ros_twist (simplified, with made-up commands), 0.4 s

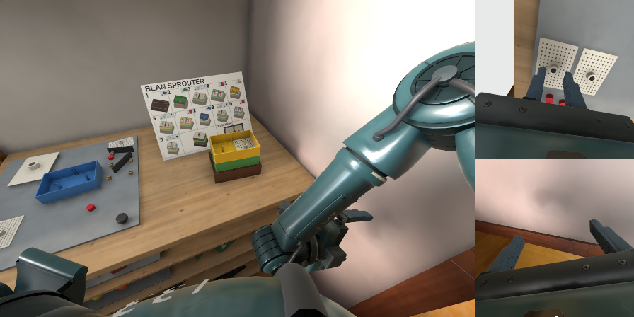R 352 -170 93, 48 -82 -33, 38 -15 91, 110. L 124 752 52, 0 -1 -100, 61 -79 1, 30. Base. Camera 110 22 491, 72 19 -67, 26 -97 0

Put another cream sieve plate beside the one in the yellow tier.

right_twist: {linear: {x: 0.000, y: 0.000, z: 0.000}, angular: {x: 0.00, y: 0.00, z: 0.00}}
right_gripper: {position: 0.110}
left_twist: {linear: {x: -0.005, y: -0.001, z: -0.031}, angular: {x: 0.00, y: 0.00, z: 0.01}}
left_gripper: {position: 0.030}
cmd_vel: {linear: {x: 0.000, y: 0.000}, angular: {z: 0.000}}
